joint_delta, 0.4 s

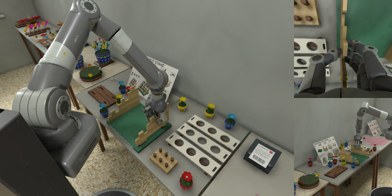R joints -12 62 -48 117 66 53 -165, 465 -210 131, 3 6 -100, 49 87 6, 4, tips 0 -15 175, 30 12 177, 0 12 177, -30 12 177. Torso joints 927. Base. Camera -200 -419 856, 72 28 -63, 31 -95 -6

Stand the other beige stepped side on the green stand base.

R517518515493527506474496t500516492i500492497m500492497r500492497 T499 B500500500
